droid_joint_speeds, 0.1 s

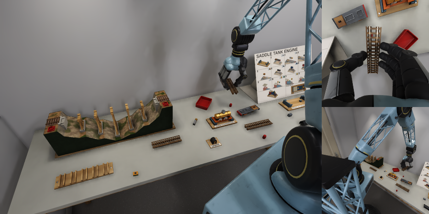R joints 47 39 12 102 -11 40 -84, 586 -418 144, 0 1 -100, 58 81 0, 32, tips 0 -35 175, 30 20 178, 0 21 178, -30 21 178. Torso joints 608. Camera 81 401 731, 64 -42 -65, -57 -82 -4

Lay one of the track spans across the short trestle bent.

[-0.44, -0.27, -0.15, 0.19, 0.14, 0.06, 0.84, 0.89, 0.000, 0.000, 0.000, 0.000, 0.000, 0.000, 0.000, 0.000, 0.000, 0.000, 0.000, 0.000, 0.001]
